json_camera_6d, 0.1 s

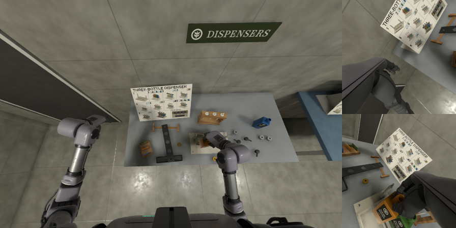R 229 171 714, 0 37 93, -53 -79 31, 15, tips 15 30 124, 22 60 126, 5 61 125, -12 43 56, -28 40 50. L -411 90 691, -22 56 80, -24 77 -60, 96, tips 15 12 123, 26 -105 124, 5 -106 125, -16 -106 122, -40 -102 103. Base. Camera 917, 0 -36 -93
{"right": {"position": [0.229, 0.171, 0.714], "rotation": [-0.851, 0.488, -0.194, -0.525, -0.793, 0.309], "gripper": 0.015, "thumb": [0.015, 0.030, 0.124], "index": [0.022, 0.060, 0.126], "middle": [0.005, 0.061, 0.125], "ring": [-0.012, 0.043, 0.056], "little": [-0.028, 0.040, 0.050]}, "left": {"position": [-0.411, 0.090, 0.691], "rotation": [0.947, 0.318, 0.035, -0.236, 0.767, -0.597], "gripper": 0.096, "thumb": [0.015, 0.012, 0.123], "index": [0.026, -0.105, 0.124], "middle": [0.005, -0.106, 0.125], "ring": [-0.016, -0.106, 0.122], "little": [-0.040, -0.102, 0.103]}, "base": [0.000, 0.000, 0.000]}

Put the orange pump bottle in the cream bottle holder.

{"right": {"position": [0.232, 0.147, 0.734], "rotation": [-0.851, 0.489, -0.194, -0.525, -0.793, 0.309], "gripper": 0.001, "thumb": [0.022, 0.070, 0.104], "index": [0.020, 0.035, 0.114], "middle": [0.005, 0.042, 0.115], "ring": [-0.012, 0.043, 0.056], "little": [-0.028, 0.040, 0.050]}, "left": {"position": [-0.410, 0.090, 0.691], "rotation": [0.948, 0.318, 0.034, -0.236, 0.767, -0.597], "gripper": 0.096, "thumb": [0.015, 0.012, 0.123], "index": [0.026, -0.105, 0.124], "middle": [0.005, -0.106, 0.125], "ring": [-0.016, -0.106, 0.122], "little": [-0.040, -0.102, 0.103]}, "base": [0.000, 0.000, 0.000]}
